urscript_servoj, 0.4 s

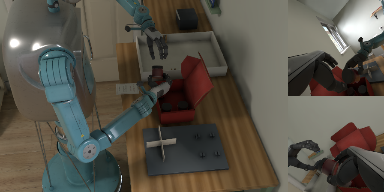R joints 9 21 -34 104 68 -24 39, 426 20 984, -3 98 -17, 100 2 -7, 47, tips 14 17 124, 21 79 125, 4 79 125. L joints 73 59 -94 111 -19 14 96, 436 85 1046, 11 -61 -79, -41 70 -59, 63, tips 15 -7 125, 21 -86 125, 4 -86 125. Torso joints 391. Base. Camera 206 -1073 2049, 10 68 -73, 99 -13 1
servoj([0.1638, 0.3672, -0.5861, 1.8139, 1.1949, -0.4248, 0.6730]) # right
rq_move(131) # right
set_thumb([0.014, 0.017, 0.124]) # right
set_index([0.021, 0.079, 0.125]) # right
set_middle([0.004, 0.079, 0.125]) # right
servoj([1.2715, 1.0240, -1.6411, 1.9319, -0.3296, 0.2497, 1.6823]) # left
rq_move(86) # left
set_thumb([0.015, -0.007, 0.125]) # left
set_index([0.021, -0.086, 0.125]) # left
set_middle([0.004, -0.086, 0.125]) # left
set_torso([0.391])
set_base([0.000, 0.000, 0.0000])

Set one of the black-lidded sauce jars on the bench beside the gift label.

servoj([0.1634, 0.3665, -0.5849, 1.8163, 1.1920, -0.4267, 0.6771]) # right
rq_move(171) # right
set_thumb([0.016, 0.029, 0.122]) # right
set_index([0.020, 0.071, 0.125]) # right
set_middle([0.004, 0.075, 0.124]) # right
servoj([1.2606, 1.0166, -1.6371, 1.9278, -0.3297, 0.2452, 1.6755]) # left
rq_move(85) # left
set_middle([0.004, -0.085, 0.125]) # left
set_base([0.000, 0.000, 0.0001])
